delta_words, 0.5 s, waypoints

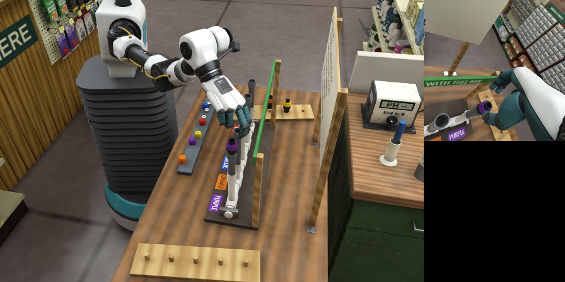R 37 590 732, 7 99 -8, 60 -10 -80, 46, tips 15 17 124, 24 77 125, 7 78 125, -10 40 62, -22 40 55. Base. Camera 906, -2 65 76, 100 3 0

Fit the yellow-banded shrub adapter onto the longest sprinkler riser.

R right 104 up 35 away 127 tipaway 1 ccw 2 tipleft 1 open 1t500500500i500500500m500500500r500500504l501500504 B500500500
